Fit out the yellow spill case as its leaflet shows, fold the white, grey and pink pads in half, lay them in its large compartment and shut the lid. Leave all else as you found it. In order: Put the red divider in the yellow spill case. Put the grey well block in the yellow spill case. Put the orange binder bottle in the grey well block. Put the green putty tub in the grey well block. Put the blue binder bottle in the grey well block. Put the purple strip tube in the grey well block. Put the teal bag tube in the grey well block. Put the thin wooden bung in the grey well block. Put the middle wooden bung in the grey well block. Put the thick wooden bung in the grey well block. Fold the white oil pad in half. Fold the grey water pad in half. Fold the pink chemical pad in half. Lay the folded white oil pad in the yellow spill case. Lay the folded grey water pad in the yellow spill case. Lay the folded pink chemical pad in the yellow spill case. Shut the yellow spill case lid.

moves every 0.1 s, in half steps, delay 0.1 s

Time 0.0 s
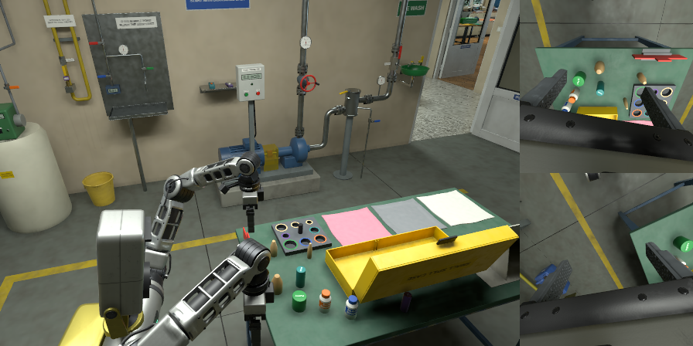C530 R494684380500600500496500600110e444649332 L491679475500600500496500600110e429657494

hold
B500500502
B500500506
B500500512
B500500518
B500500525
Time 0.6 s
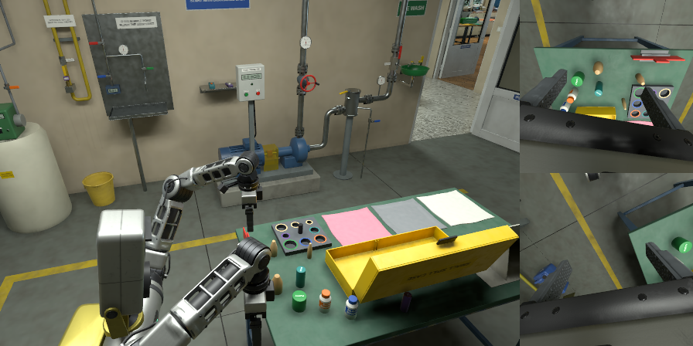C530 R495684382500600500494500600110e445649333 L489679477500600500494500600110e427657494

B500500531
L498500501 B500500537
R501500502 B500500542
B500500547
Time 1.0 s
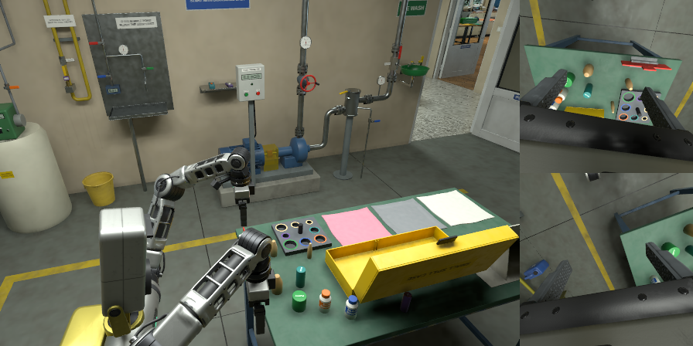C530 R496684391500600500486500599110e450649338 L482679485500600500485500599110e419657497

B500500552
R498500501 L499500503 B500500557
B500500562
B500500567
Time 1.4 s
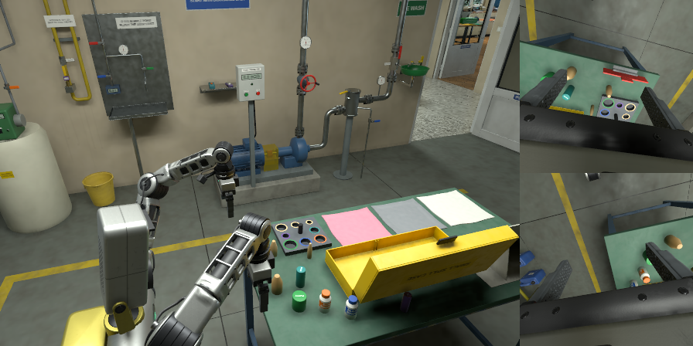C530 R495684406500600500471500596110e459649347 L467679497500600500471500596110e403657500

B500500570
B500500573
B500500577
B500500580
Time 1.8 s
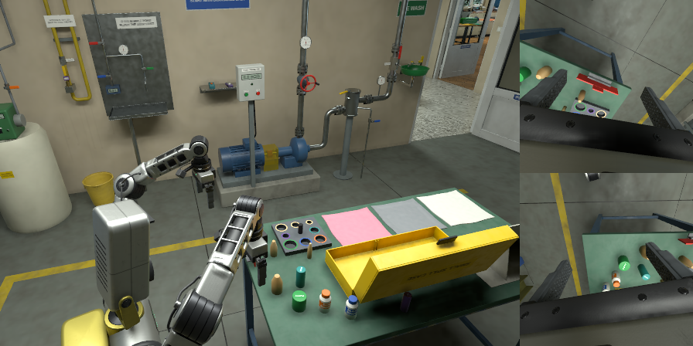C530 R491684427500600500452500587110e468649361 L445679510500600500451500587110e381657499

B500500582
B500500584
B500500585
B500500586
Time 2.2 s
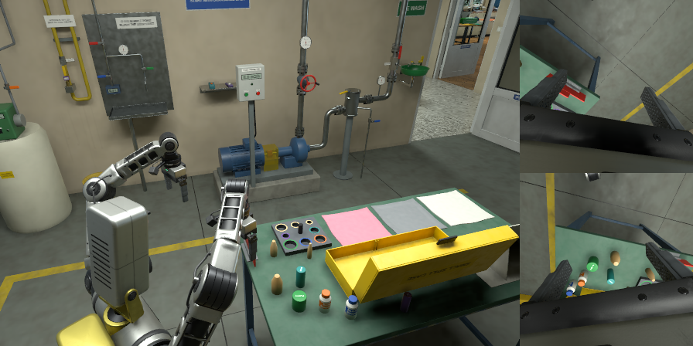C530 R481684449500600500432500573110e474649380 L416679519500600500432500573110e357657493

B500500587
B500500587
R498500501 B500500587
L499500498 B500500586
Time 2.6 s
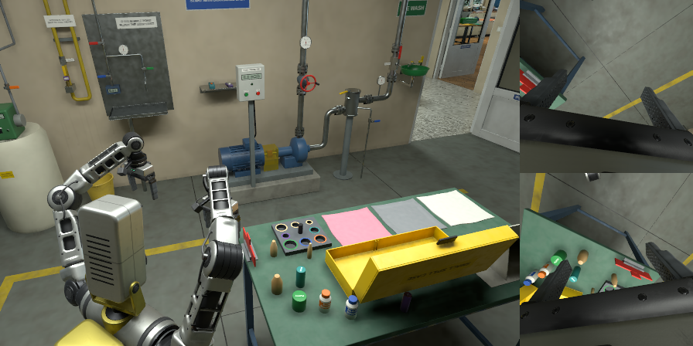C530 R465684469500600500415500553110e476649401 L383679520500600500415500553110e334657480

R500500500 B500500585
B500500583
B500500581
B500500578
